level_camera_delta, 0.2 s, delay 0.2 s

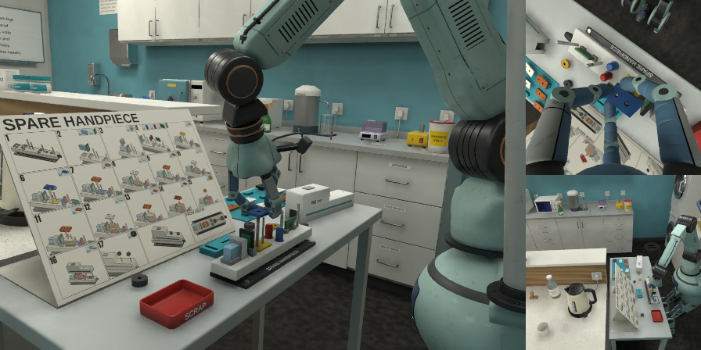R 13 221 729, 23 91 33, -49 40 -77, 21, tips 0 -14 143, 21 7 145, -20 5 145. Base. Camera 327, 1 22 98, 100 -4 0

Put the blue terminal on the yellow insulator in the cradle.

R500509500501500500485t500502499i484497493m515498494
